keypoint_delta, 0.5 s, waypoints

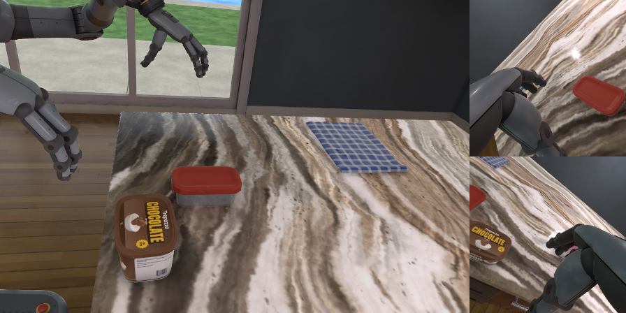R -232 275 393, 0 100 0, 100 0 7, 96, tips 17 -13 122, 29 106 123, 6 107 125, -18 107 121. L -111 324 886, 2 100 -6, -99 3 17, 96, tips 17 26 116, 30 -116 118, 6 -118 118, -19 -118 115. Camera 613, 7 53 84, 99 -12 0

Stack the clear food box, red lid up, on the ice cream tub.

R492493457500500499500500499 L566581441531509525462478400t500500500i500501500m500502501r501501501
